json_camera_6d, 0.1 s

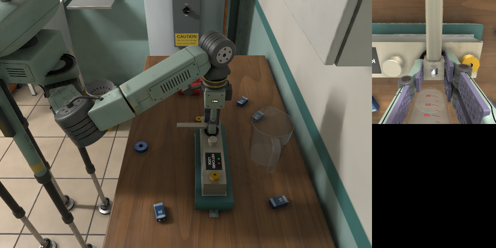R 77 1 844, 2 73 68, 2 -68 73, 26. Base. Camera 702, -2 -73 -68
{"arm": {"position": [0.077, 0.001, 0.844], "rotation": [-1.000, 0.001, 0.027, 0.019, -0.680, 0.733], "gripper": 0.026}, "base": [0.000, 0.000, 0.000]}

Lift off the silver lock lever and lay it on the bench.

{"arm": {"position": [0.078, -0.007, 0.838], "rotation": [-1.000, 0.001, 0.026, 0.018, -0.682, 0.731], "gripper": 0.016}, "base": [0.000, 0.000, 0.000]}
